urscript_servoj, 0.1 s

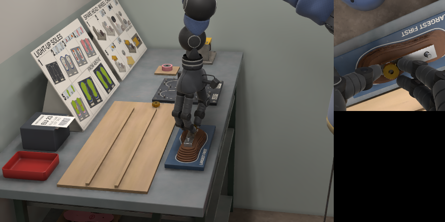R joints 121 41 -117 131 -71 13 134, 576 -183 79, 0 0 -100, 73 69 0, 25, tips 0 -24 176, 15 23 178, -15 23 177. Torso joints 596. Camera 870 1295 789, -13 -90 -41, -99 16 -3
servoj([2.1056, 0.7087, -2.0368, 2.2930, -1.2385, 0.2281, 2.3415])
rq_move(214)
set_thumb([0.000, -0.024, 0.176])
set_index([0.015, 0.023, 0.178])
set_middle([-0.015, 0.023, 0.177])
set_torso([0.596])

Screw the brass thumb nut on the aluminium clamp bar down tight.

servoj([2.1153, 0.7063, -2.0495, 2.2891, -1.2284, 0.2311, 1.9099])
rq_move(211)
set_thumb([0.000, -0.025, 0.176])
set_index([0.015, 0.025, 0.178])
set_torso([0.595])
